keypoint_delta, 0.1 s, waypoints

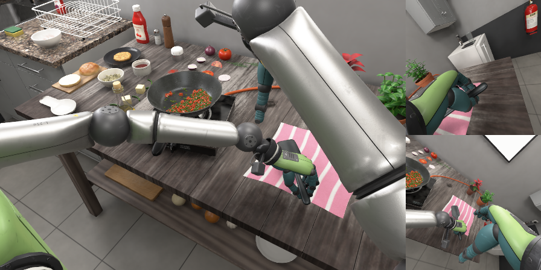R 115 323 447, 0 100 0, 61 0 79, 96, tips 15 -12 123, 21 106 124, 4 106 125, -13 107 122, -28 104 102. L 229 649 470, 25 94 -22, -96 27 8, 0, tips 15 -39 123, 21 -54 125, 4 -51 124, -12 -49 122, -28 -55 109. Camera 728, -4 67 74, 100 6 0

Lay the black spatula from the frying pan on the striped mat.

R500500500 L501504498502500501502500501t500495499i499504498r500500500l500501500
